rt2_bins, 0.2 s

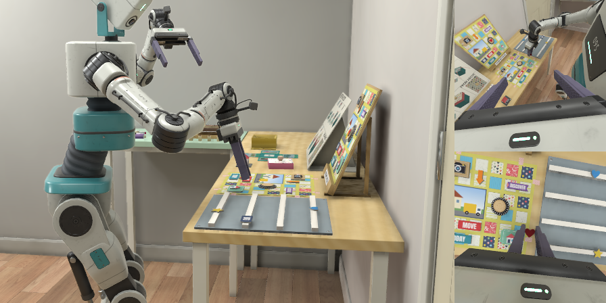R 466 -246 865, 29 -10 -95, -31 -95 0, 27. L 316 153 1198, 27 -71 -65, -94 -33 -3, 128. Base. Camera 110 -1852 1236, 18 97 -18, 98 -18 0

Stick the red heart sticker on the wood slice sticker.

0 157 151 128 128 128 128 232 128 128 128 128 128 128 0 128 128 128
